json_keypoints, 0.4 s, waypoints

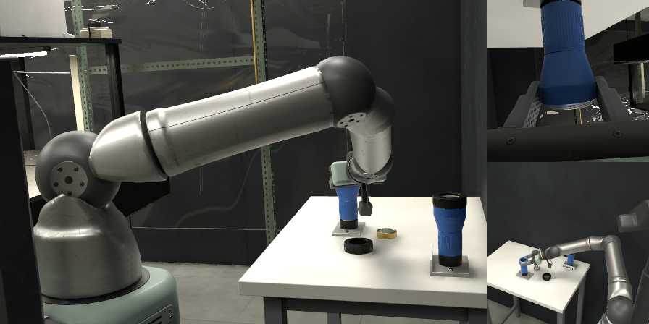R 745 -117 115, 75 54 -39, -59 81 0, 57. Base. Camera -572 -633 410, 85 51 -16, 50 -86 -7
{"arm": {"points": [655.2, -181.8, 162.0, 767.3, -148.3, 115.1, 722.1, -86.0, 115.0]}, "base": [0.0, 0.0, 0.000]}

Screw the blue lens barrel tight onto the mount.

{"arm": {"points": [655.0, -182.4, 159.8, 773.8, -158.6, 112.7, 715.4, -77.5, 112.3]}, "base": [-0.1, 0.1, 0.000]}
